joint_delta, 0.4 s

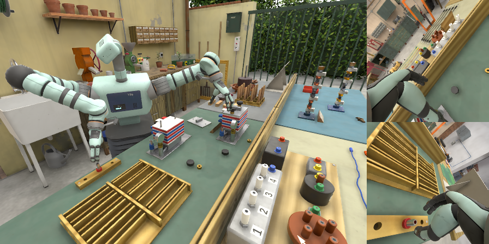R joints 131 57 -114 127 -139 86 -102, 495 -138 97, -2 -20 -98, 100 -9 0, 36, tips 13 15 104, 20 63 105, 6 64 104. L joints 117 105 -84 107 -127 105 -155, 496 432 248, -13 -6 -99, -84 -52 14, 81, tips 13 10 103, 18 -89 104, 3 -90 105. Torso joints 151. Base. Camera 1175 46 537, -86 26 -44, 30 95 -3

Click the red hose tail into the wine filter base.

R488498487502481509522499t500500500i500500500 L500500500500499500500500 B500500500
